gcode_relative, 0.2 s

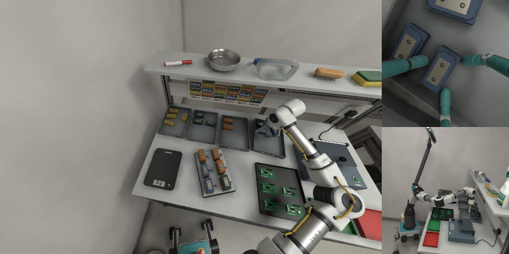R 683 -559 19, 18 -8 -98, -90 39 -20, 55, tips 0 -34 199, 30 17 199, -29 16 199. Base. Camera 313 -22 736, 56 -9 -82, -16 -99 -1

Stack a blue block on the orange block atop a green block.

G91 G1 X0.0 Y0.0 Z0.0 A0.0 B0.0 C0.0 S51.2
M100 (thumb) 0.0 2.9 0.0
M100 (index) -2.2 -0.8 -0.2
M100 (middle) 2.7 -1.2 -0.1
